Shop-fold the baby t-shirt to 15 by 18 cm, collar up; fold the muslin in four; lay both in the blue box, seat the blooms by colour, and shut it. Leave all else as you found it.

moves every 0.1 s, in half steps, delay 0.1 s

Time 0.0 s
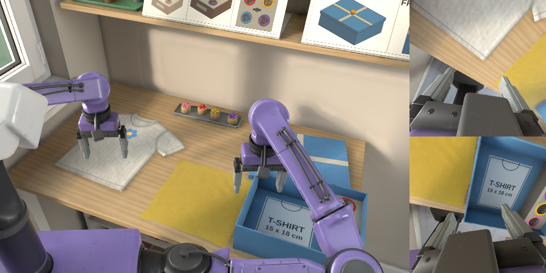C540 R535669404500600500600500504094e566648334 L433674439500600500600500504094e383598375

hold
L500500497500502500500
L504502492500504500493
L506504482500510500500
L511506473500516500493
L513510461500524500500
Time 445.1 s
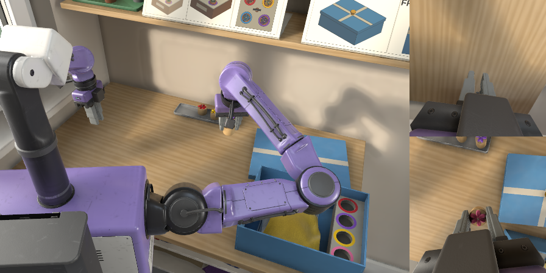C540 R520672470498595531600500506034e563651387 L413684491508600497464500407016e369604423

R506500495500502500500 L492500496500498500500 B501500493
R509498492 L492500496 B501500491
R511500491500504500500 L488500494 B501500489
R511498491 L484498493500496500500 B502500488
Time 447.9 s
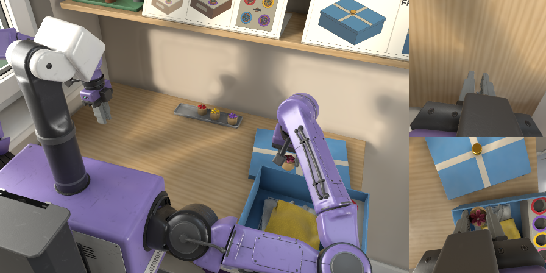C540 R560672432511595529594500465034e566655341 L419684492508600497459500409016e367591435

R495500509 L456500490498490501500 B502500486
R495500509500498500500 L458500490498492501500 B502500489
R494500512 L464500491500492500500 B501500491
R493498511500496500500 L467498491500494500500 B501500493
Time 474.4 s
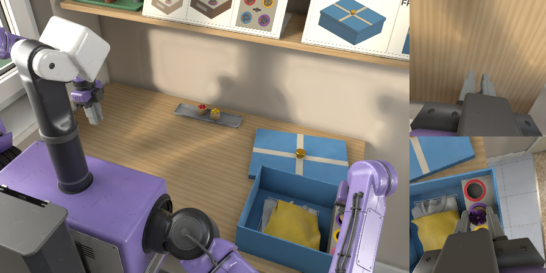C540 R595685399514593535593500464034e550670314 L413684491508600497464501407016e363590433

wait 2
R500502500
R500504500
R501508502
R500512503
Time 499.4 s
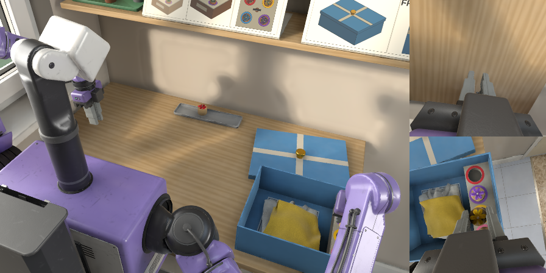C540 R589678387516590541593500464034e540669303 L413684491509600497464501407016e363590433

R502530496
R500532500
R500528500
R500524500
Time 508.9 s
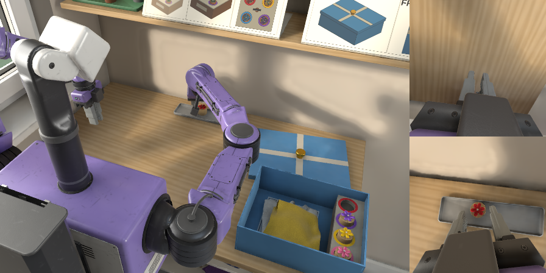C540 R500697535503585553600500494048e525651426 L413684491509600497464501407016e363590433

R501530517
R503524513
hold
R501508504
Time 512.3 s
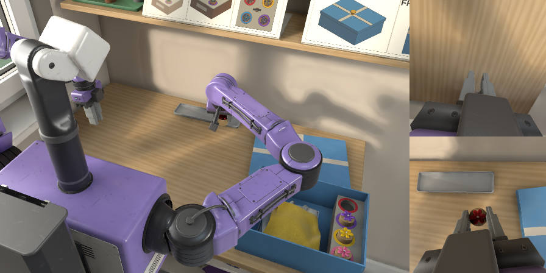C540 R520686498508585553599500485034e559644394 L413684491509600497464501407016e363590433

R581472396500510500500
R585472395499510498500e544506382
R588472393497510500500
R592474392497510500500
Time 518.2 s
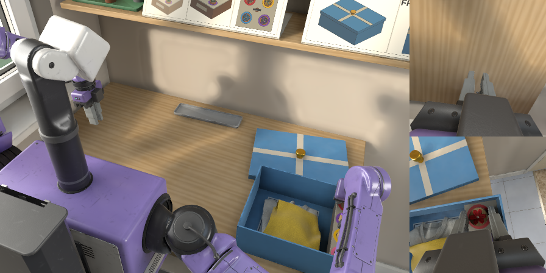C540 R600690412519585549593500464042e551663313 L413684491509600497464501407016e363590433

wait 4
R499492498
R499482498
R499468496498500501500
R498458494
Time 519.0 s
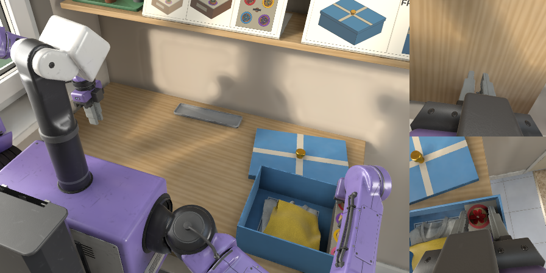C540 R600689412519585549593500464042e551663313 L413684491508600497464501407016e363590433

R497452493496500501500
R496450495494500502503
R492454499491498502500
R485460507488498504504
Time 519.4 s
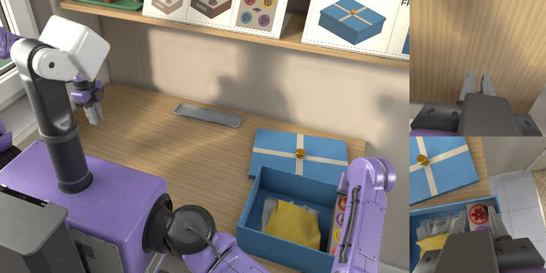C540 R599683411519586548593500464044e552662314 L413684491508600497464501407016e363590433

R477464516484498505500
R472470525482498507504
R465476533482498507500
R461482537482496507504
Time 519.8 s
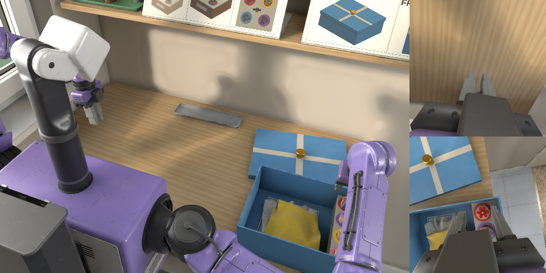C540 R597677413516589542594500465052e556659319 L413684491508600497464501407016e363590433

R457488542482496507500
R453492546482496507503
R451494550484496505500
R452496552485496504500
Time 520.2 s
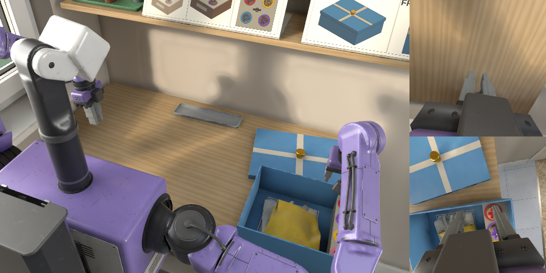C540 R590675420511594533594500466059e562654328 L413684491508600497464501407016e363590433

R458496544488496504500
R466498535490496503500
R479498522
hold
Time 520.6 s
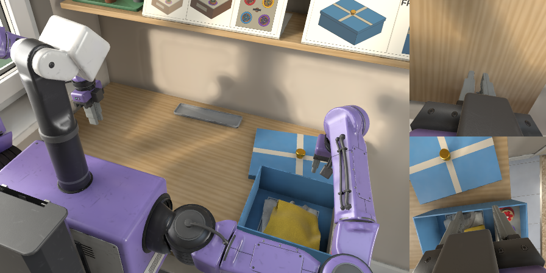C540 R584674426509596527595500468059e564653334 L413684491508600497464501407016e363590433

hold
hold
hold
R499502514502498499500
R496504529
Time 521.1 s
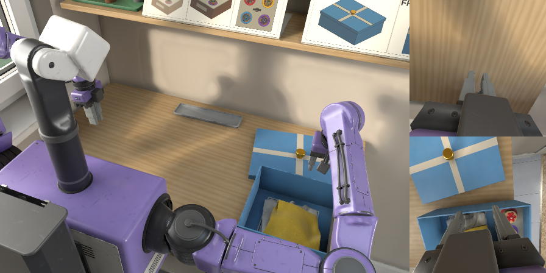C540 R583674427509596526595500469059e565652336 L413684491508600497464501407016e363590433

R493508555504496499500
R489512576504494499497
R488514590504492499500
R487516595506492498500
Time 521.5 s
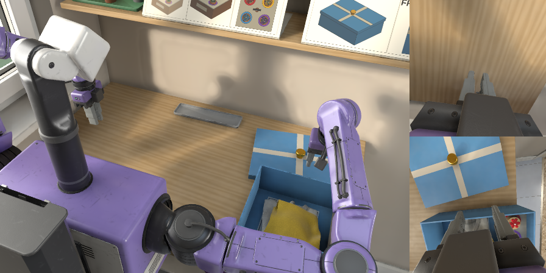C540 R582675435509596527596500471056e567650343 L413684491509600497464501407016e363590433

R489522594506492498500
R491528590506494498500
R494536588506494498500
R495542586504494499500
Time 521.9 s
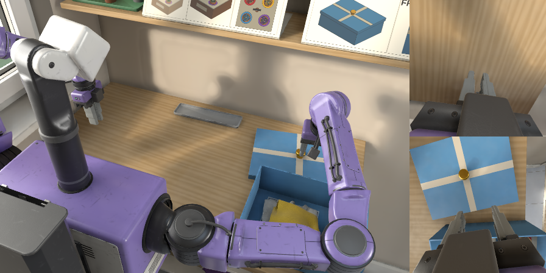C540 R580679449508595530597500475056e568649353 L413684491508600497464501407016e363590433

R497546582504494499500
R496546575504494499500
R498540561504496499500e500510544
R498530545e499512537
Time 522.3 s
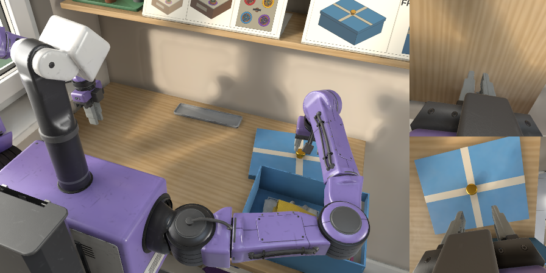C540 R580684460507595531597500477056e569649360 L413684491508600497464501407016e363590433

R500518528
hold
hold
R498500501
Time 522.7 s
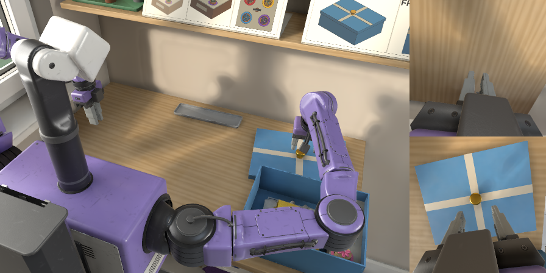C540 R580688465507594533598500478056e568650365 L413684491508600497464501407016e363590433

hold
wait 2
R501506504502500499497
R500512510
R502524519500500500497
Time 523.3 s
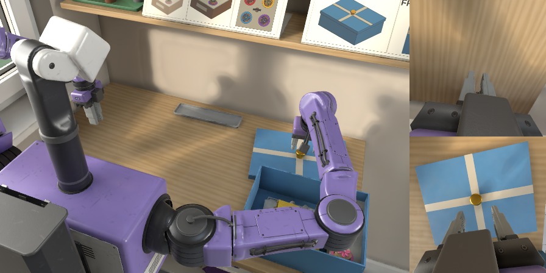C540 R580688466507594533598500478053e568650365 L413684491509600497464501407016e363590433

R503534526500500500495
R504540530
R503544529
R503544526
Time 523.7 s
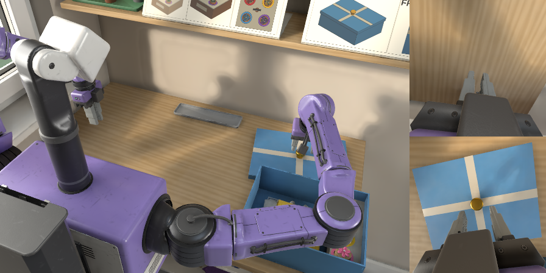C540 R580694469508594533598500478048e568651369 L413684491509600497464501407016e363590433

R505544522
R504542520
R503540516
R504530512
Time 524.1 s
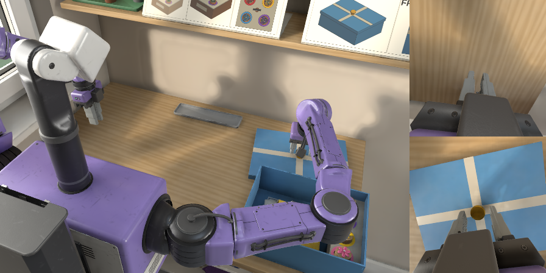C540 R581700473507594533598500478048e568652371 L413684491509600497464501407016e363590433

R501520507
hold
hold
hold
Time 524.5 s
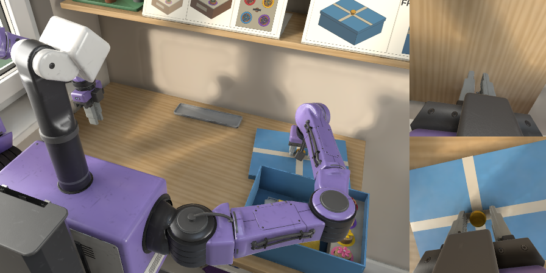C540 R581703474508594533598500478048e568653372 L413684491508600497464501407016e363590433

R500500500
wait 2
R500500500500500500460
R500500500500500500460
R500500500500500500460
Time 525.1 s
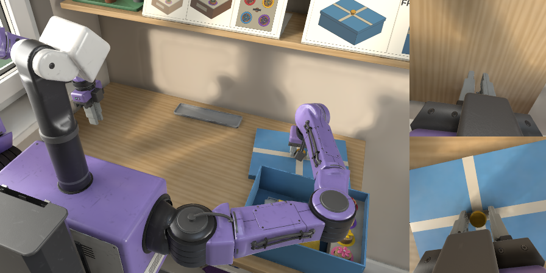C540 R581703474508594533598500478031e568653372 L413684491509600497464501407016e363590433

R500500500500500500490
R500500500500500500490
R500500500500500500490
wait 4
R500496500
R500494500
R499488498
R499482498
R499478496500502500500
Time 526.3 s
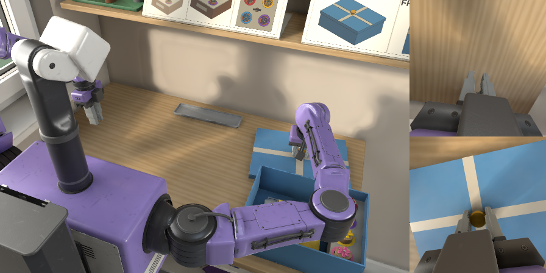C540 R581702474508594533598500478031e568653372 L413684491508600497464501407016e363590433

R499474496
R499468493500504500500
R498462491500506500500
R497456487500508500500
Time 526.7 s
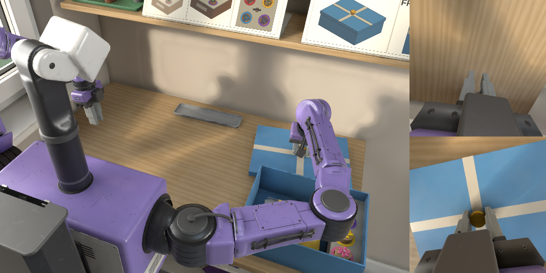C540 R581699473508594533597500477031e568652372 L413684491508600497464501407016e363590433

R497452484500510500500
R498446481500510500500e501490486
R498446478500510500500e502492483
R499444480500510500500e501492489
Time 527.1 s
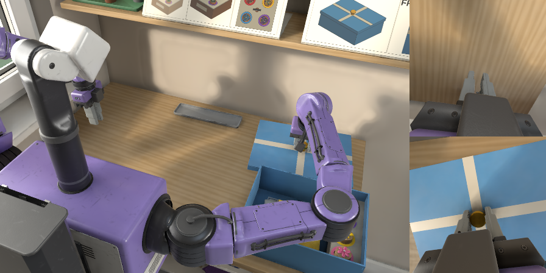C540 R581692471510594533596500472031e568650370 L413684491508600497464501407016e363590433

R499446480500510500500
R499446483500508500500
R499444483500508500500
R500444484500508500500
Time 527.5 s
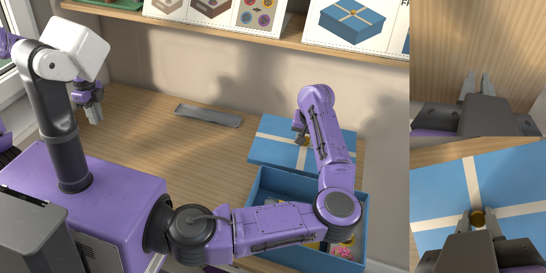C540 R581683468511594532594500467031e568648368 L413684491508600497464501407016e363590433

R500448484
R500458487500506500500
R498468491
R499480496
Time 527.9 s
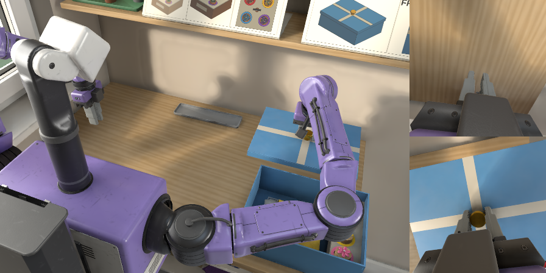C540 R581676466512594532593500464031e568646367 L413684491508600497464501407016e363590433

hold
hold
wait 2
R500498490
R496498480
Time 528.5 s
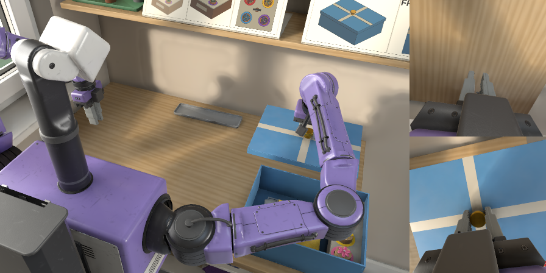C540 R581675466512594532593500464031e568645367 L413684491508600497464501407016e363590433

R496498460
R492500442
R490500424
R487500410
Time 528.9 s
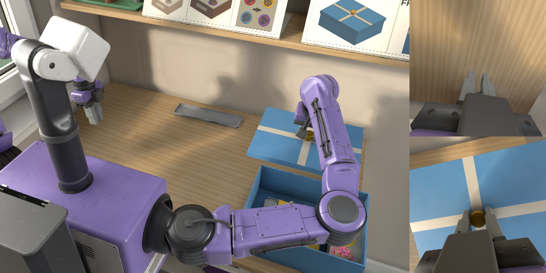C540 R580675460513594532593500464031e568646360 L413684491508600497464501407016e363590433

R485498402
R484498397
R484498397
R483500400
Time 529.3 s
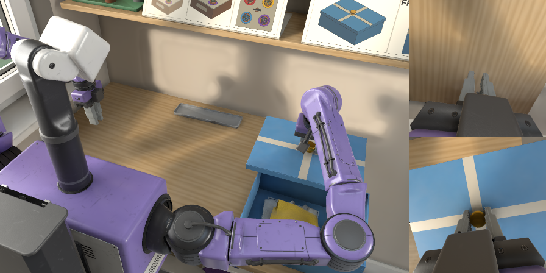C540 R578675448513594532593500464031e568648350 L413684491509600497464501407016e363590433

R482500401
R481500400
R479500398
R479500398e465526412
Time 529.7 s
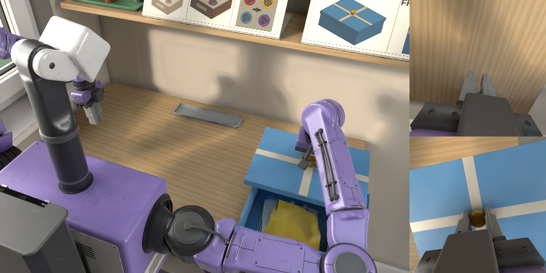C540 R575675431513594532593500464031e564654333 L413684491509600497464500407016e363590433

R479500401e459524415
R480502408
R480502418
R482504430
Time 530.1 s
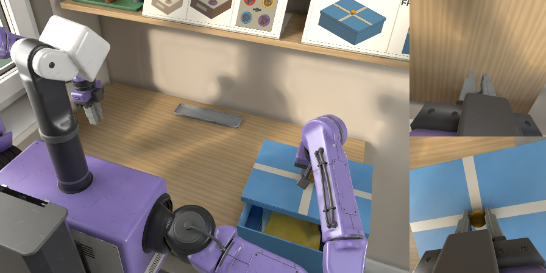C540 R572675417513594533593500464031e558657321 L413684491509600497464501407016e363590433

R483504441
R486508447
R488510453
R487510459
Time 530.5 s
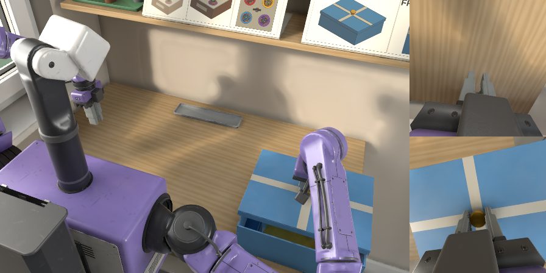C540 R570676409513594532593500464031e554660316 L413684491508600497464501407016e363590433

R489508468
R491506476
hold
hold
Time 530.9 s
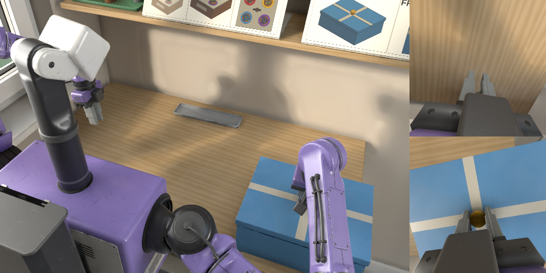C540 R568677403513594532593500464031e549662311 L413684491508600497464501407016e363590433

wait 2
R502500499
hold
R502502499
R500504500
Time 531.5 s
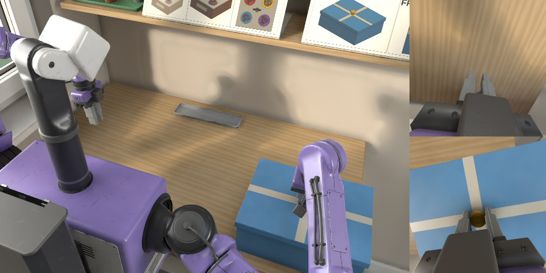C540 R568678402512594532593500464031e549662310 L413684491508600497464501407016e363590433

R500506500
R500506500
R500508500
R500508500
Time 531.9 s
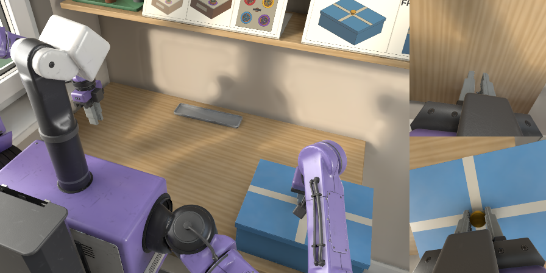C540 R568679402512594532593500464031e548663310 L413684491508600497464501407016e363589433

R500508500
R500508500
R500506500
hold
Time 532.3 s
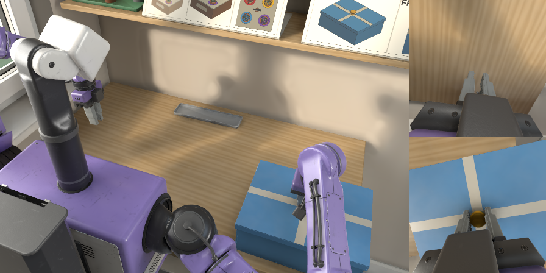C540 R568680402512594532593500464031e548663310 L413684491508600497464501407016e363590433

R500502500
hold
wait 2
R498502501
R498504501
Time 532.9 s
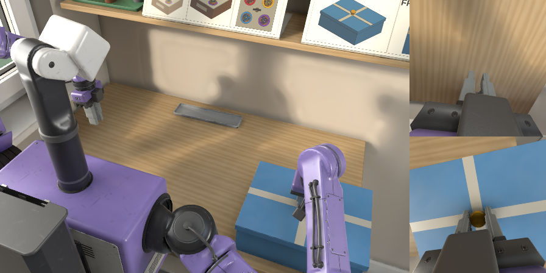C540 R568681403512594532593500464031e548663310 L413684491508600497464501407016e363590433

R500508500
R499510498
R499512498
R499514498
